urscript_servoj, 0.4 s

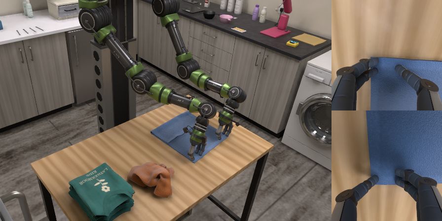R joints -22 40 49 -38 -94 -80, 666 -57 839, 1 3 -100, -19 98 3, 33, tips 0 -25 145, 12 25 146, -12 24 147. L joints 1 29 67 -141 93 -84, 645 169 839, 0 2 -100, 8 -100 -2, 34, tips 0 26 145, 12 -25 146, -12 -25 146. Torso joints 637. Base. Camera 1392 -951 1851, -61 57 -56, 66 75 5
servoj([-0.3806, 0.6919, 0.8477, -0.6651, -1.6443, -1.3909]) # right
rq_move(189) # right
set_thumb([0.000, -0.025, 0.145]) # right
set_index([0.012, 0.025, 0.146]) # right
set_middle([-0.012, 0.024, 0.147]) # right
servoj([0.0227, 0.5016, 1.1714, -2.4672, 1.6167, -1.4659]) # left
rq_move(187) # left
set_thumb([0.000, 0.026, 0.145]) # left
set_index([0.012, -0.025, 0.146]) # left
set_middle([-0.012, -0.025, 0.146]) # left
set_torso([0.637])
set_base([0.000, 0.000, 0.0000])

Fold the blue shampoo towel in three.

servoj([-0.3798, 0.7045, 0.8117, -0.6634, -1.6258, -1.3774]) # right
rq_move(187) # right
set_thumb([0.000, -0.025, 0.146]) # right
set_index([0.012, 0.026, 0.147]) # right
set_middle([-0.012, 0.025, 0.147]) # right
servoj([0.0238, 0.5080, 1.1422, -2.4682, 1.6000, -1.4806]) # left
rq_move(216) # left
set_thumb([0.000, 0.017, 0.143]) # left
set_index([0.012, -0.018, 0.145]) # left
set_middle([-0.012, -0.018, 0.145]) # left
set_base([0.000, 0.000, 0.0002])
